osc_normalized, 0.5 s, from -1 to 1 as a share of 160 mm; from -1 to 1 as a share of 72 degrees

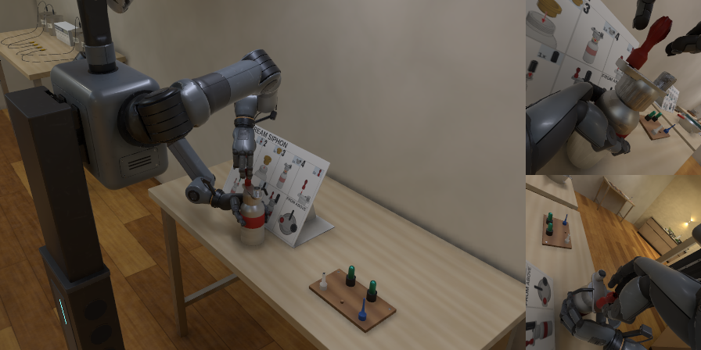R 455 -4 245, -3 -1 -100, -70 -72 3, 32, tips 17 22 123, 26 71 125, 6 71 125, -13 41 66. L 446 -44 94, -10 -95 -29, -99 11 0, 70, tips 17 -2 124, 28 -90 126, 6 -87 125, -17 -91 121. Base. Camera -368 -1128 1010, 54 69 -49, 78 -62 -1

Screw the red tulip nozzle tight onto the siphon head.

[-0.006, -0.001, -0.007, 0.025, -0.011, 0.812, 0.33, 0.000, 0.000, 0.000, 0.000, 0.000, 0.000, 0.000, 0.000, 0.000, 0.000, 0.000, 0.000, 0.000, 0.000, 0.000, 0.000, 0.000, 0.000, -0.14, 0.000, 0.000, 0.000, 0.000, 0.000, 0.000, 0.000, 0.000, 0.000, 0.000, 0.000, 0.000, 0.000, 0.000, 0.000]
